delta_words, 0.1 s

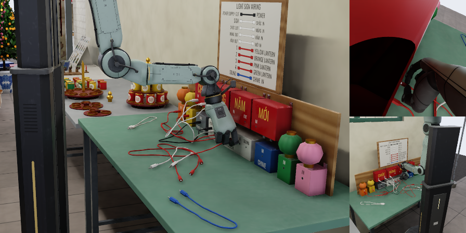R 199 507 1708, 7 89 45, 34 40 -85, 0, tips 23 44 129, 30 65 131, 8 55 75, -13 52 67. Base. Camera 546, 0 23 97, 100 -2 0

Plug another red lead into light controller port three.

R right 1 up 2 away 1 tipaway 0t503510495i497489493m500500499r500500500 B500500500
